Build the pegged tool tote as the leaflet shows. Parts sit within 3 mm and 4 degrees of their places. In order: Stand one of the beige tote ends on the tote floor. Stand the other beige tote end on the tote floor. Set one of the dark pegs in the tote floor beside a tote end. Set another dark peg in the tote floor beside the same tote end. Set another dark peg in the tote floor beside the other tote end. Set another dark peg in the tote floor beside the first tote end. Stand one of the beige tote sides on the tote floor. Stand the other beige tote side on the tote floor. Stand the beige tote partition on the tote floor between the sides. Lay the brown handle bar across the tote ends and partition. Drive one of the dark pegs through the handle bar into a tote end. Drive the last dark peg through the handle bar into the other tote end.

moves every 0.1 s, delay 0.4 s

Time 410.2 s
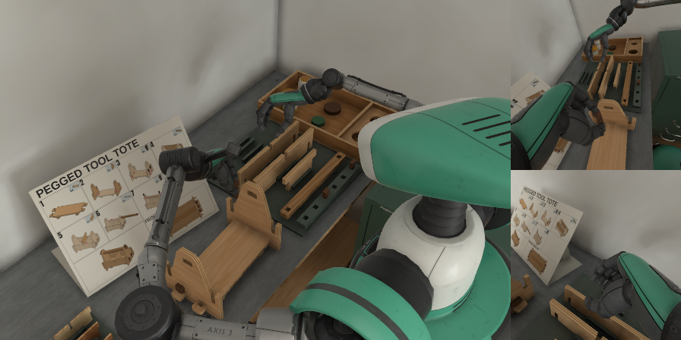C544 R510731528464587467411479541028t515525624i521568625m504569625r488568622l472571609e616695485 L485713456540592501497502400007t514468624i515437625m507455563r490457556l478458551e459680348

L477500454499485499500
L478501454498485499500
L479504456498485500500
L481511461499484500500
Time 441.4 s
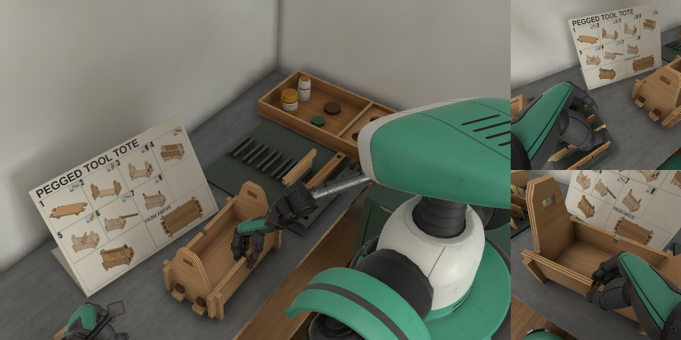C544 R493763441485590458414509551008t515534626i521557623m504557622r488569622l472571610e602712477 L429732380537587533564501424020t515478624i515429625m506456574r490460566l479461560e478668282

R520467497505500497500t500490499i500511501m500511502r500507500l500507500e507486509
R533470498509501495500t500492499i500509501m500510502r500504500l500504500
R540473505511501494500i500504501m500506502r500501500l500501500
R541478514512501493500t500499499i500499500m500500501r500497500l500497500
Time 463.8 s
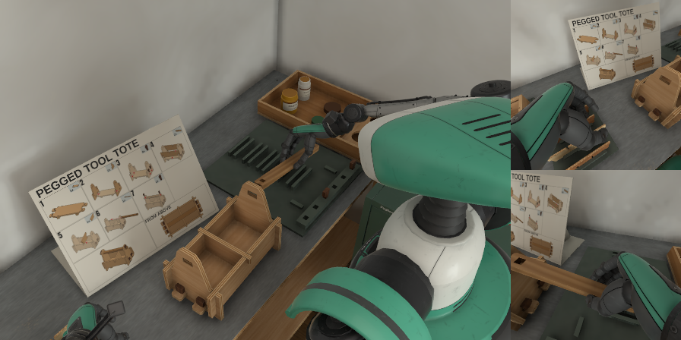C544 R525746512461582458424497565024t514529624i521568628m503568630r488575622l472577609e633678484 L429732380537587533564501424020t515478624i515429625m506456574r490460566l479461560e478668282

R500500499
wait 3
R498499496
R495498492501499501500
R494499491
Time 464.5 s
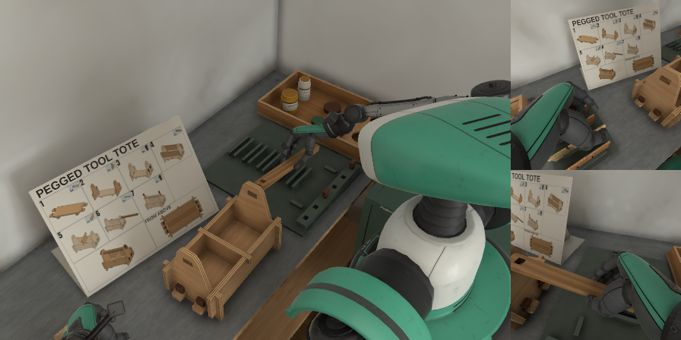C544 R525746512461582459424497565024t514529624i521568628m503568630r488575622l472577609e633678483 L429732380537587533564501424020t515478624i515429625m506456574r490460566l479461560e478668282

R495500493
R497502496
R499504498
R500503499501500499500
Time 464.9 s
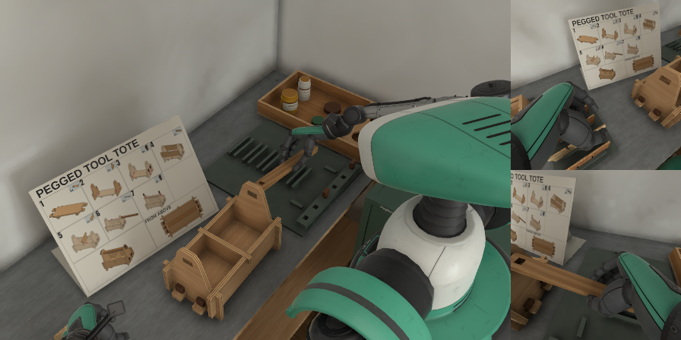C544 R523746510461582459423496564024t514529624i521568628m503568630r488575622l472577609e633678484 L429732380537587533564501424020t515478624i515429625m506456574r490460566l479461560e478668282

R500498500503500498500
R500491499506500496500
R499486498508500494500
R499484498509500494500
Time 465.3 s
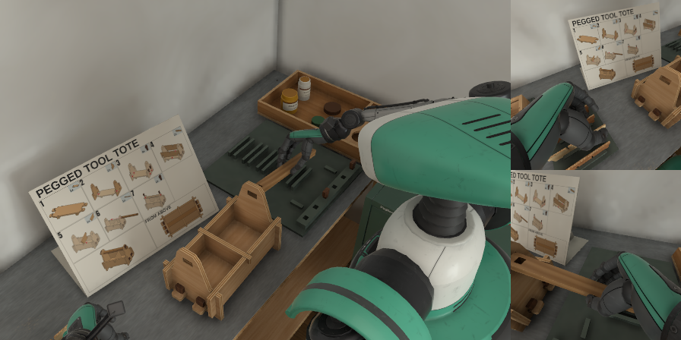C544 R522748509461583459423496564024t514529624i521568628m503568630r488575622l472577609e633679484 L429732380537587533564501424020t515478624i515429625m506456574r490460566l479461560e478668282

R499484498509500494500
R499485498508500494500
R498487497507500495500
R497491495
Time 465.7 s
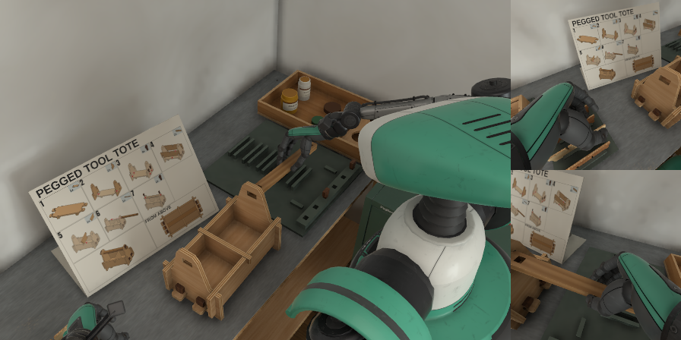C544 R522744509467589467423495564024t514529624i521568628m503568630r488575622l472577609e633677484 L429732380537587533564501424020t515478624i515429625m506456574r490460566l479461560e478668282

R495494494
R497497495
hold
R500499500501500500500
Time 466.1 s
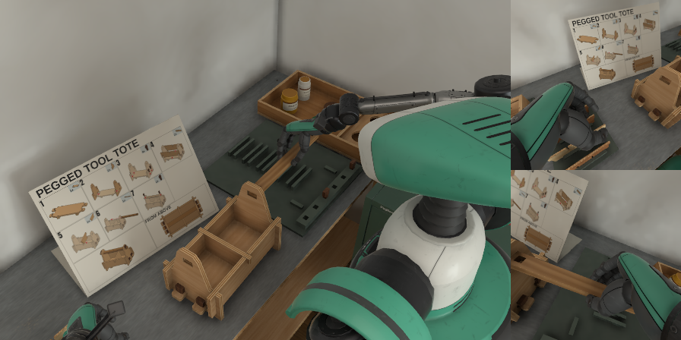C544 R522738508474594478423494564024t514529624i521568628m503568630r488575622l472577609e634675484 L429732380537587533564501424020t515478624i515429625m506456574r490460566l479461560e478668282

R500500500
hold
R500500499
R497499495
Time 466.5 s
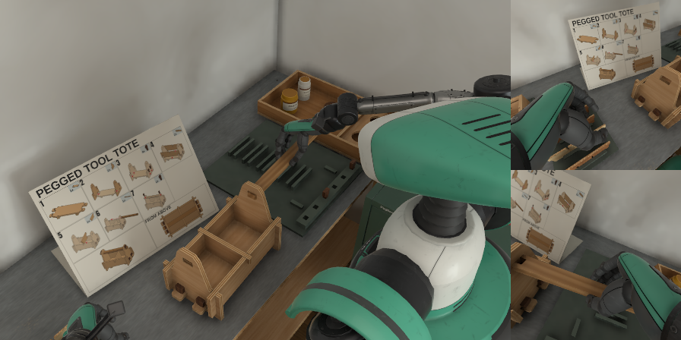C544 R521737507474594478423494564024t514529624i521568628m503568630r488575622l472577609e633675484 L429732380537587533564501424020t515478624i515429625m506456574r490460566l479461560e478668282

R493498490
R491498486501500500500
R489499483
R486499479e489504504
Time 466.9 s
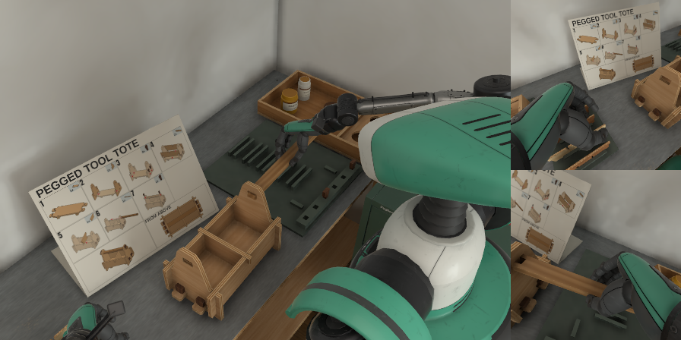C544 R521737506474594479423493564024t514529624i521568628m503568630r488575622l472577609e633675484 L429732380537587533564501424020t515478624i515429625m506456574r490460566l479461560e478668282

R483499474e486505505
R481499472
R480500471
R481499472
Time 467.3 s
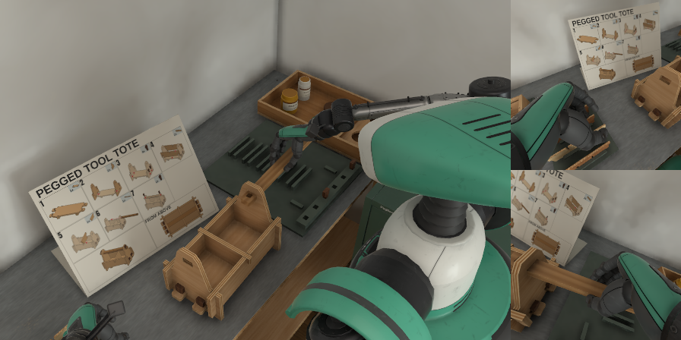C544 R516737500474594479423493564024t514529624i521568628m503568630r488575622l472577609e631677485 L429732380537587533564501424020t515478624i515429625m506456574r490460566l479461560e478668282

R483499473
R486499478
R489499483
R494500491t499504500
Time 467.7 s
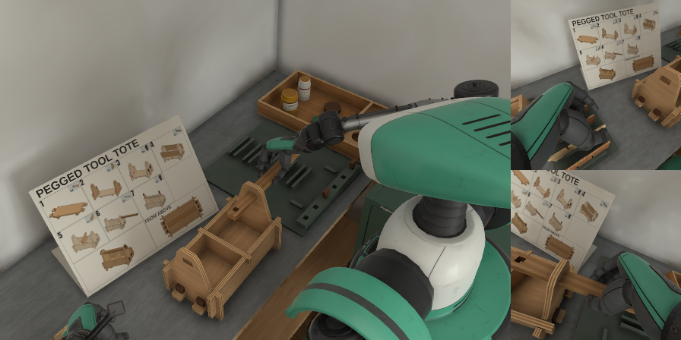C544 R507737488474594480423493564023t514529624i521568628m503568630r488575622l472577609e625680487 L429732380537587533564501424020t515478624i515429625m506456574r490460566l479461560e478668282

Rt500506500
Rt500509499
Rt501513498
Rt501510498i500497500m501495499
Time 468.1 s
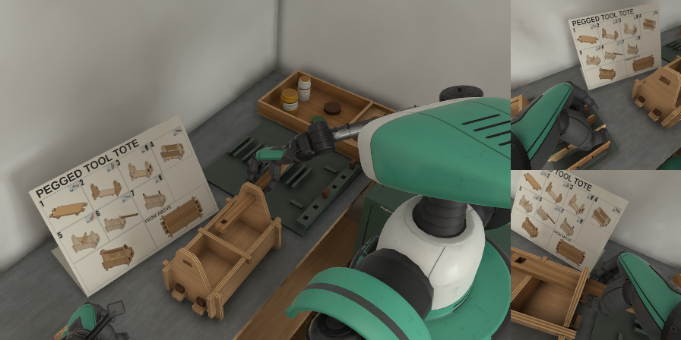C544 R501737480474594480423493564024t514529624i521568628m503568630r488575622l472577609e618685488 L429732380537587533564501424020t515478624i515429625m506456574r490460566l479461560e478668282

Rt500503500i500499500m500498500
Rt500498500i500499500m500500499l500501500
Rt500497499i500501499m500501499r500502500l500502500
Rt500497499i500502499m500502499r500503500l500503500
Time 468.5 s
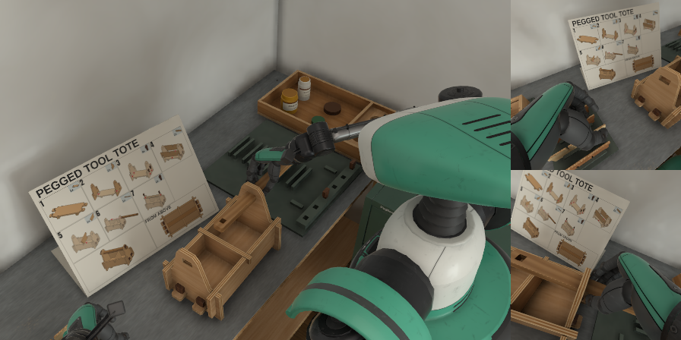C544 R501737479474594480423493564023t514530625i521568628m503568630r488575622l472577609e617685488 L429732380537587533564501424020t515478624i515429625m506456574r490460566l479461560e478668282

Rt500497500i500503500m500502500r500503500l500503500
Rt500495500i499505499m500505499r500506500l500505500
Rt500491500i499506498m501506497r500510500l500510500
Rt501488500i500508498m501508497r500514500l500512498
Rt501493500i500505499m500505498r500509500l501507498
